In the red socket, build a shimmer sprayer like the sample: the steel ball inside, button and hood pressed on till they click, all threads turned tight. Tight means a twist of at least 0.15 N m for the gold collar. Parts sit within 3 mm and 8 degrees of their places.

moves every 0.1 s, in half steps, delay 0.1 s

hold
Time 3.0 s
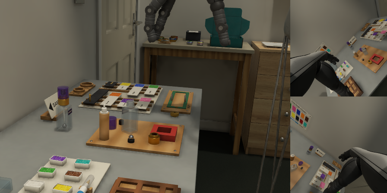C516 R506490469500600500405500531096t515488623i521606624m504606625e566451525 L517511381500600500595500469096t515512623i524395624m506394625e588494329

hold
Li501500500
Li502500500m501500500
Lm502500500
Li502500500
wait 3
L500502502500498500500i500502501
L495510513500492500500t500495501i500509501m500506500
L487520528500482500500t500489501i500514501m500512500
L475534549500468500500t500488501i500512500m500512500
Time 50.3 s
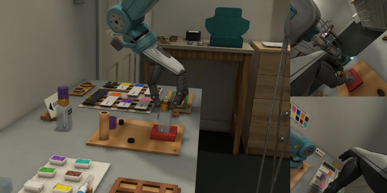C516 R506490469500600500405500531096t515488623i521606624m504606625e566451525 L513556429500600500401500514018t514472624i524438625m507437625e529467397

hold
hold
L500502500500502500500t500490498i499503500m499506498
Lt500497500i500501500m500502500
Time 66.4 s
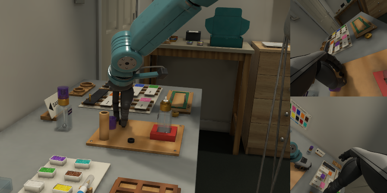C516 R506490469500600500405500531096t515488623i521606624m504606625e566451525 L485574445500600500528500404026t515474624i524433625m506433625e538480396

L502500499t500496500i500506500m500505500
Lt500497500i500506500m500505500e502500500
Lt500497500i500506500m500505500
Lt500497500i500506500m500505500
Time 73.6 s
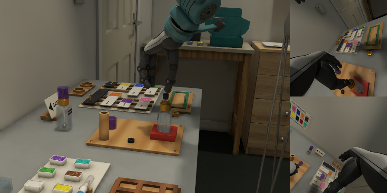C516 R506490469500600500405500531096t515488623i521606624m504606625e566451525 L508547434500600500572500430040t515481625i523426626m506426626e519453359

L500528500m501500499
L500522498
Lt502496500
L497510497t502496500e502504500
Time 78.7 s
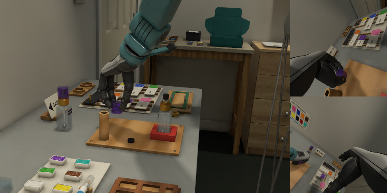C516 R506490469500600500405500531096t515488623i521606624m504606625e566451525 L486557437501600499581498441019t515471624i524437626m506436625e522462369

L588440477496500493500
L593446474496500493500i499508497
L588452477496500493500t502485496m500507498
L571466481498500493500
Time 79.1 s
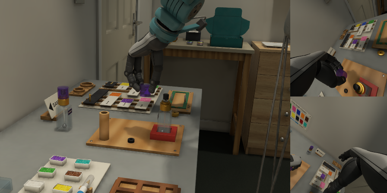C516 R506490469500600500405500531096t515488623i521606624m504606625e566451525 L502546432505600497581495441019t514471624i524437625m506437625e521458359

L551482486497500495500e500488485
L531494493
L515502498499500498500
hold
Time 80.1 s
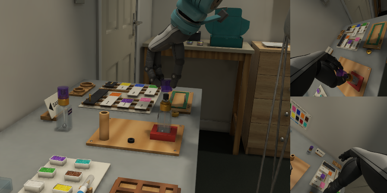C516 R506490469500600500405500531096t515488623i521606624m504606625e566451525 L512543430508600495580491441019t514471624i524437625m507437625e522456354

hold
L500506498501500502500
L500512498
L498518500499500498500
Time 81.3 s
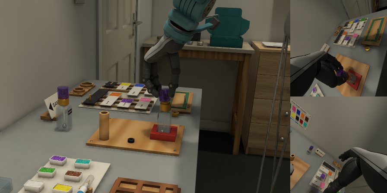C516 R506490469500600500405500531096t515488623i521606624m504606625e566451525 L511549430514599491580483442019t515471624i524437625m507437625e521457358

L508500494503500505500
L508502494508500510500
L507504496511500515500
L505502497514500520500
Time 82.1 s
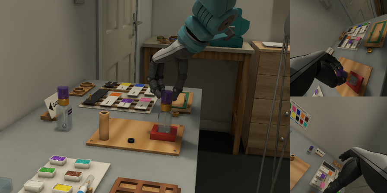C516 R506490469500600500405500531096t515488623i521606624m504606625e566451525 L513550429498600502581503441019t515471624i524437625m507437625e526464352

hold
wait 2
Lt501492498i499504499m500503499
L500500500500502500500t501500500i500501500m500501500
Lt500501500i500499500m500499500
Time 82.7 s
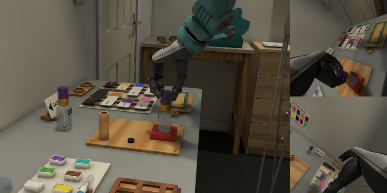C516 R506490469500600500405500531096t515488623i521606624m504606625e566451525 L513550429498600502581502441019t515471624i524437625m507437625e525463352

Lt500501500i500498500m500498500
Lt500501500i500497500m500497500
Lt500502500i500497500m500497500
Lt500508500i500492500m500491500
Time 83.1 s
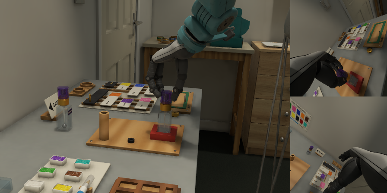C516 R506490469500600500405500531096t515488623i521606624m504606625e566451525 L513550429498600502580502440025t515474625i524434625m507434625e525463352

L500498500t500507500
L500486500i500494500
L498472501
L490468508
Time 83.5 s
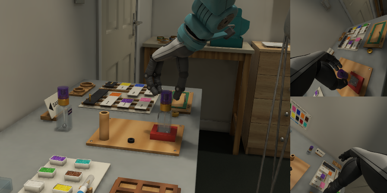C516 R506490469500600500405500531096t515488623i521606624m504606625e566451525 L512548429498600502580503440039t515480625i524427625m507426625e525463351

L482474514499500498500
L474488520497498497500
L472504522
L482516516498500500500
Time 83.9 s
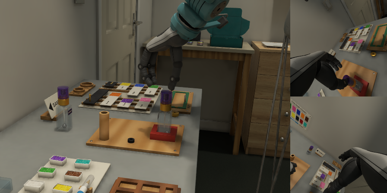C516 R506490469500600500405500531096t515488623i521606624m504606625e566451525 L508545433500600500581501441039t515481625i524426625m507426625e523459355

L492526506
L500528500
L501536496t500498500e504516509
L501538494t501497500
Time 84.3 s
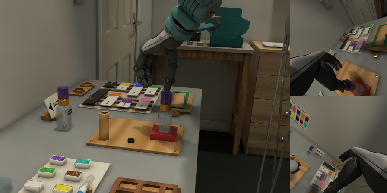C516 R506489469500600500405500531096t515488623i521606624m504606625e566451525 L507546434500600500580500440042t513484624i524426625m507426625e522460357

L502534492t502496500
L502524492t503494501
L502512492t503494501
L502496492t503494501
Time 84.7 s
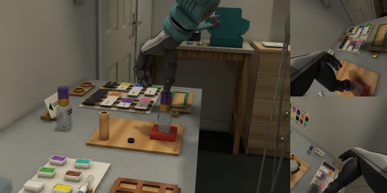C516 R506490469500600500405500531096t515488623i521606624m504606625e566451525 L507546434502600499580498440041t514482624i524426625m507426625e522459357

L503480495t503495500
L510466492
L518464488t500501500
L515474489t499503500
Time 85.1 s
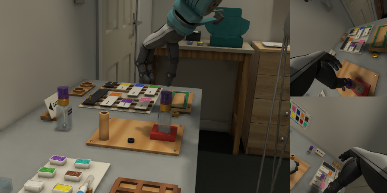C516 R506490469500600500405500531096t515488623i521606624m504606625e566451525 L509541432500600500580500441036t517477624i524426625m507426625e522457353

L508486494
Lt499502500
hold
hold
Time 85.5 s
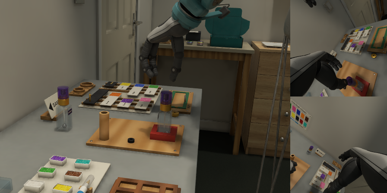C516 R506490469500600500405500531096t515488623i521606624m504606625e566451525 L510539431500600500581500441039t516480624i524426625m507426625e522456352

L507486496t499503500i500497500m500498500e497486495
L515470489t500508500i500492500m500492500
L523448483t500514500i500487500m500487500
L531436477t500517500i500483500m500484500
L533426475t500519500i500483500m500482500e501458465
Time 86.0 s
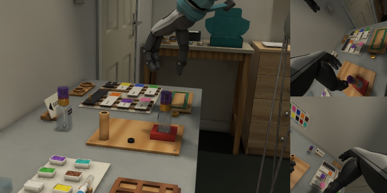C516 R506490469500600500405500531096t515488623i521606624m504606625e566451525 L512533429500600500581500441052t515487625i524419625m507419626e522453349

L531428477t500518499i500483500m500482500
L525442482t500514498i499487499m500485500
L518460488
L510480494i500497499
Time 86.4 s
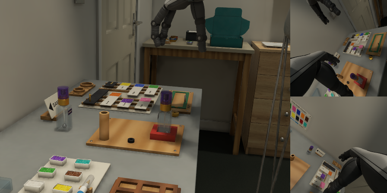C516 R506490469500600500405500531096t515488623i521606624m504606625e566451525 L519518424500600500581501441096t515510624i524396625m507395626e523445342

hold
hold
hold
hold
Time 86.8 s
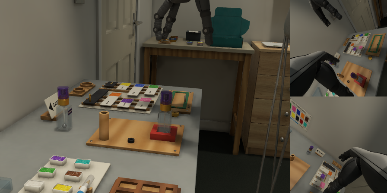C516 R506490469500600500405500531096t515488623i521606624m504606625e566451525 L520516424500600500581500441096t515512623i524397625m507393626e523444341

Li500497499
hold
hold
hold
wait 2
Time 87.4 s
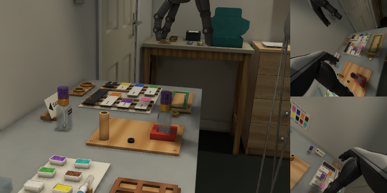C516 R506490469500600500405500531096t515488623i521606624m504606625e566451525 L520516424500600500581500441096t515512623i524394624m507393626e523444341

hold
hold
hold
hold
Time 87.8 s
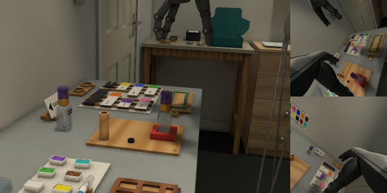C516 R506490469500600500405500531096t515488623i521606624m504606625e566451525 L520516424500600500581500441096t515512623i524394624m507393626e523444341

hold
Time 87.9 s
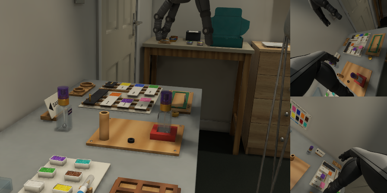C516 R506490469500600500405500531096t515488623i521606624m504606625e566451525 L520516424500600500581500441096t515512623i524394624m507393626e523444341

hold
hold
hold
hold
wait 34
done
